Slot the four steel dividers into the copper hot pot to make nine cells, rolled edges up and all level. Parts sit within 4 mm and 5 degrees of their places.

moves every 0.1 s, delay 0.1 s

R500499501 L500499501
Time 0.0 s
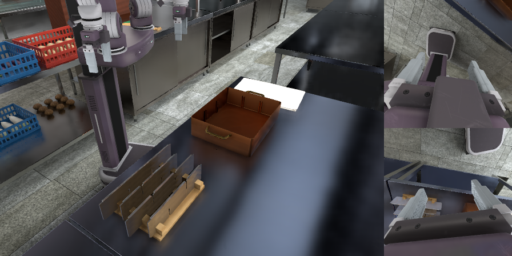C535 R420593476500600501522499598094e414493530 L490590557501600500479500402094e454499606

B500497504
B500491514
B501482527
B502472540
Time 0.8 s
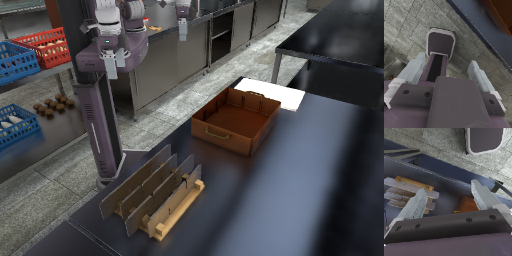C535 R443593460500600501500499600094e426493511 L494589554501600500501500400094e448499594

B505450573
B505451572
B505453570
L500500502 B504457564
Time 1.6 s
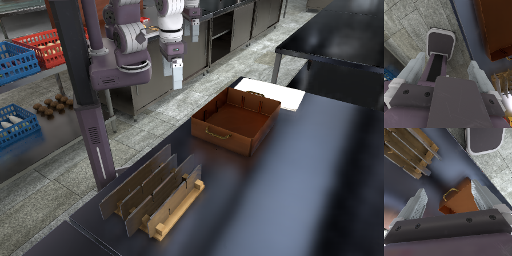C535 R488593445499600501464499593094e453493488 L502590551500600500536500407094e444499572

hold
hold
hold
hold
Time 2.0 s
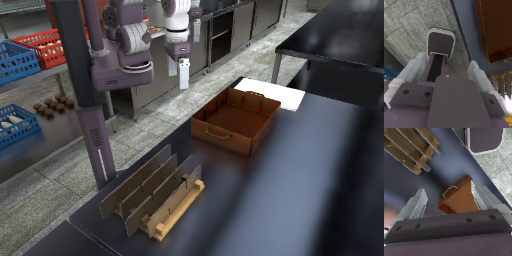C535 R489593445500600500463499593094e454493487 L502590552501600500538500407094e444499571

hold
hold
hold
hold
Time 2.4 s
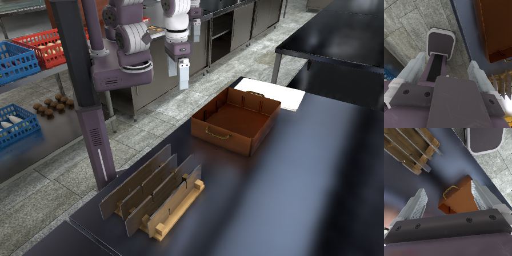C535 R490593445500600501463499593094e454493487 L502590551500600500538500407094e444500571

R498503495500498500497
R497510487500496500489
R496517477500493500500
R494523470499491500490
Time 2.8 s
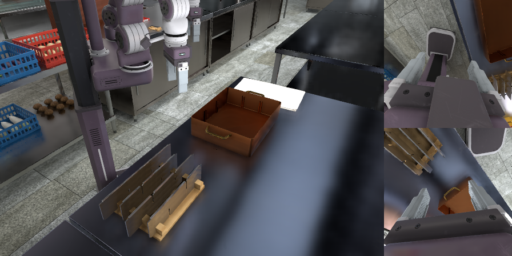C535 R489598439499600501457499590083e458495481 L502590552501600500538500407094e444499571

R493527464499489500500
R492528462499488500491
R492529461499488500500
R492529461499488499491
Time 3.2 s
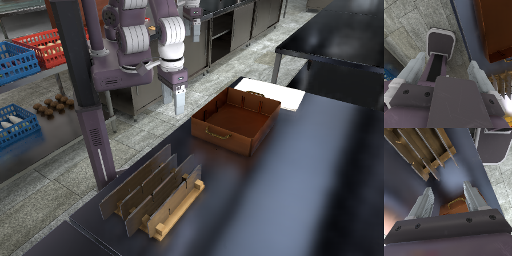C535 R486610422499600502442498582064e464501463 L502590551501600500538500407094e444499571

R492530461498488499500
R492530460498488500490
R493529461498488500500
R493528462499488500492
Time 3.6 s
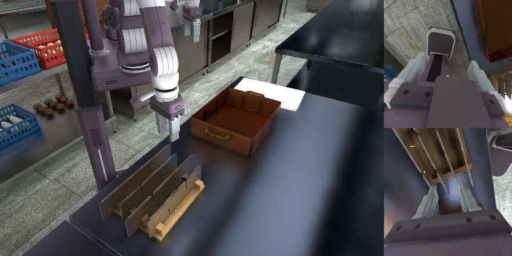C535 R483624405500600501428499570045e466513446 L502590551501600500538500407094e444499571

R493528463499488500500
R493525467498490500497
R495518474498492500500
R497511483499495500500
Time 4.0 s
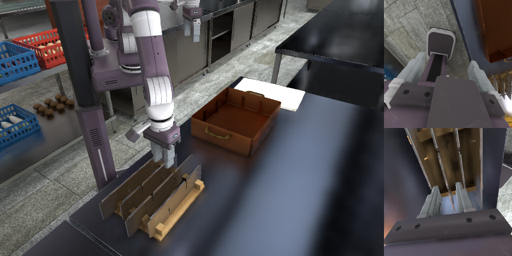C535 R480635391500600501419499558034e466525434 L502590551501600500538500407094e444499571

R498505492
hold
hold
hold
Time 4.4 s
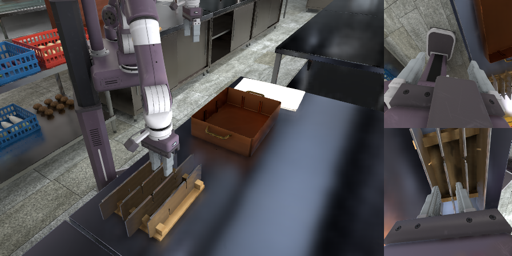C535 R480637389500600501418500557034e466527433 L502590552501600500538500407094e444499571

hold
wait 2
R499498501
hold
hold
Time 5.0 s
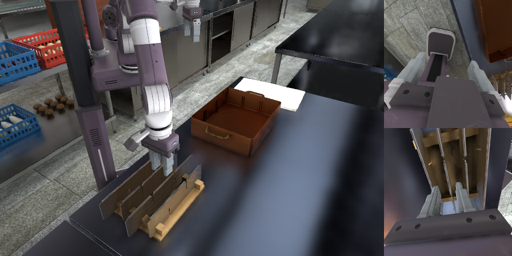C535 R479637389500600500418500557034e466527433 L502590551501600500538500407094e444499571

hold
R500506501499499500497
R501515501499499500493
R501522501500499500500
R501527501
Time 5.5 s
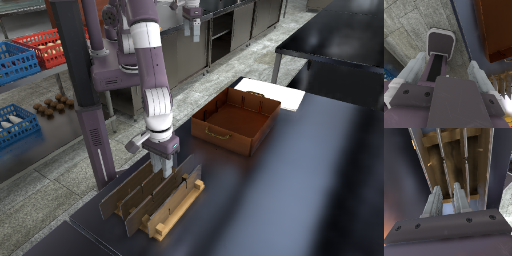C535 R480641389500600500417500556027e467531430 L502590552501600500538500407094e444499571

R500527501499499500500
R500523501499499499496
R500520501
R499520501
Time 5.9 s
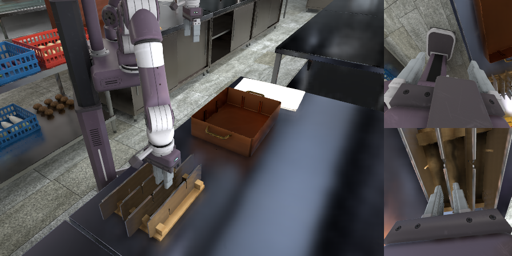C535 R480653389500600500416500555023e468539427 L502590551501600500538500407094e444499571

R499519501
R500515501
R500508500
hold
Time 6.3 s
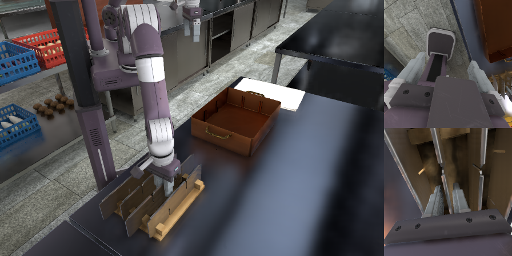C535 R480661389500600500416500555023e469544424 L502590551501600500538500407094e444499571

hold
R499498501500500500477
hold
hold
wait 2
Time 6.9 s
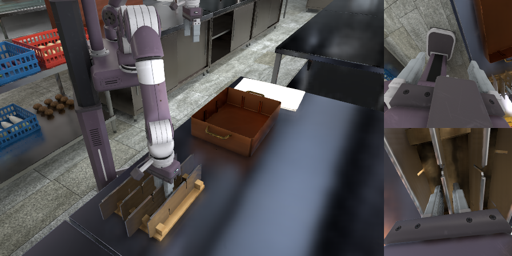C535 R480661389500600500416500555023e469544424 L502590551501600500538500407094e444499571

hold
hold
hold
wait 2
R500491501
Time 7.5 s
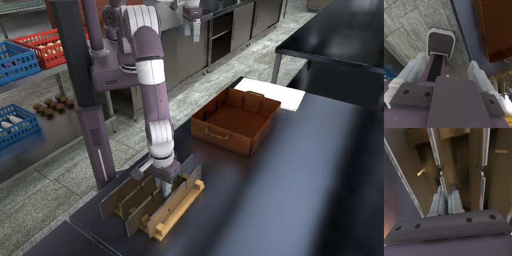C535 R480661389500600500417500555010e469544424 L502590551501600500538500407094e444499571

R500481501
R500470501
R499459501
R499452501
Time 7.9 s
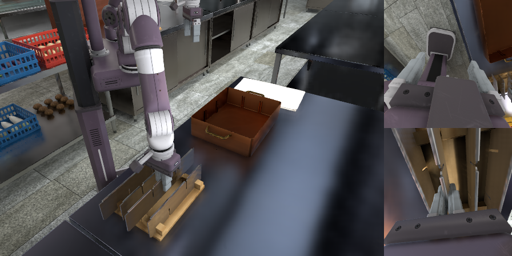C535 R480650389500600499416501555010e468535428 L502590551501600500538500407094e444499572

R500449502
R505450508
R512453515
R521465525
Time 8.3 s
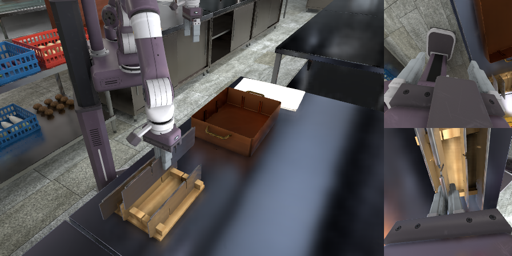C535 R483629392500600499416501555010e467521438 L502590551501600500538500407094e444499571

R528478534
R531488539
R532494540
R533497541
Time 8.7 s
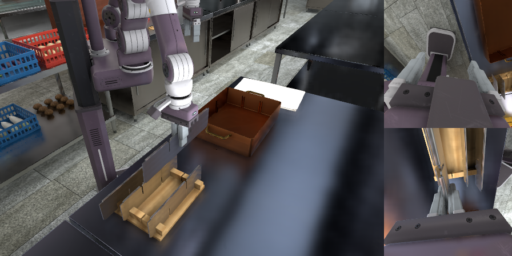C535 R496623407500600499416500555010e473514449 L502590551501600500538500407094e444499571

R533497541
R533497541
R533497541
R533497541
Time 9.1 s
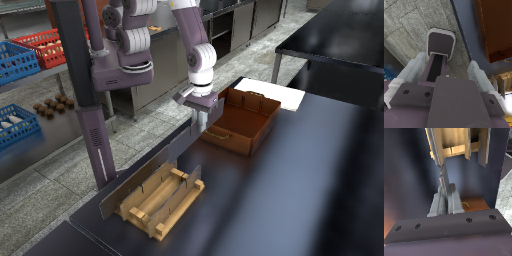C535 R511623424500600499416500555010e481511458 L502590551501600500538500407094e444499571

R533496541
R532496541
R532497541
R533497541501501500500
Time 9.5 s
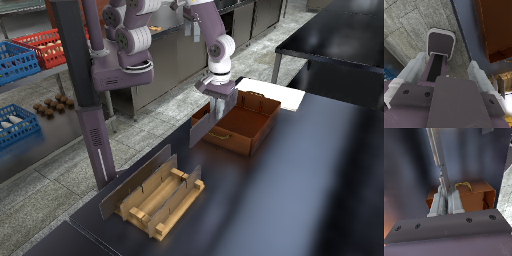C535 R525622442499600499416500555010e488511468 L502590552501600500538500407094e444499571

R533496541
R532496540
R531497540
R532496541
